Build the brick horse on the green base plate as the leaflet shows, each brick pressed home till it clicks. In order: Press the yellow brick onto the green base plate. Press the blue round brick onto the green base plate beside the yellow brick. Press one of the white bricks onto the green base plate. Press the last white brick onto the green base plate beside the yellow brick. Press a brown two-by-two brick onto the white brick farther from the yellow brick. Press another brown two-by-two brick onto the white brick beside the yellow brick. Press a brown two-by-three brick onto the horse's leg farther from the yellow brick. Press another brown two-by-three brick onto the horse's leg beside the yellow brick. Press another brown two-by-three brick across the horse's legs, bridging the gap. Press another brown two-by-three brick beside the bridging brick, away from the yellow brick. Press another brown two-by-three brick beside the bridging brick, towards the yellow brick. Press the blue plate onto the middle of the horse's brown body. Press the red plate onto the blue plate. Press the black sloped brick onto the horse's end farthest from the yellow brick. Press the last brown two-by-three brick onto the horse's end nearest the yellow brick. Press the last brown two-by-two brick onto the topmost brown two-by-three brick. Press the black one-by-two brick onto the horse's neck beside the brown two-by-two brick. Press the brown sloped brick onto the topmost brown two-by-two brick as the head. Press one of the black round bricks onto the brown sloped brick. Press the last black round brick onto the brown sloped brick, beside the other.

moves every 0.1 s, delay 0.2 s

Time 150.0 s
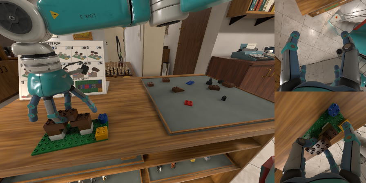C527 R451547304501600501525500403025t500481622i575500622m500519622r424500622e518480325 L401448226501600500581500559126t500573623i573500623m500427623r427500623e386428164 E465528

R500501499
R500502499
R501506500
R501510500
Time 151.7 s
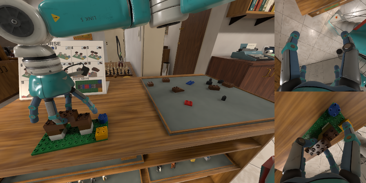C527 R451548304501600501525500403025t500481621i575500622m500519622r424500622e518480325 L401448226501600500581500559126t500573623i573500623m500427623r427500623e386428164 E465528

Rt500498500m500502500
R500500499t500497500m500503500
Rt500496500m500503500
Rt500494500i510500495m500506500r490500495
Rt500495501i512500494r486500492
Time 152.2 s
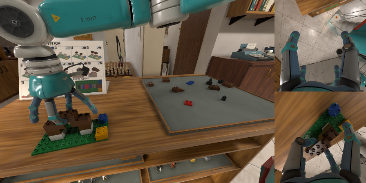C527 R451549304501600501525500403031t500478622i575500622m500522622r424500622e518480325 L401448226501600500581500559126t500573623i573500623m500427623r427500623e386428164 E465528

Rt500497501i515500491m500504501r485500491
Ri511500492r489500492
R501498500i509500493r492500494
R501494500i507500495r494500495
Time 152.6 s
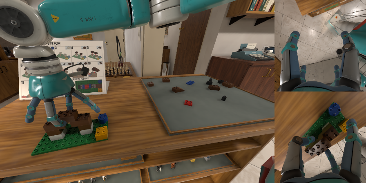C527 R451549304501600501525500403042t500472623i588500615m500527623r411500614e518480325 L401448226501600500581500559126t500573623i573500623m500427623r427500623e386428164 E465528

R501488500
R502478500i502500498
R507472501
R523472505500501500500i502500498
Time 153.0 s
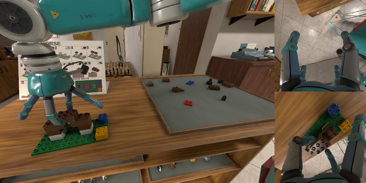C527 R451546304501600501525500403042t500472623i596500609m500528623r405500609e519478326 L401448226501600500581500559126t500573623i573500623m500427623r427500623e386428164 E465528

R541475510500503500500i502500498e537481521
R552484514500503500500i502500498
R554492515500503500500i502500498
R554497516499504500500
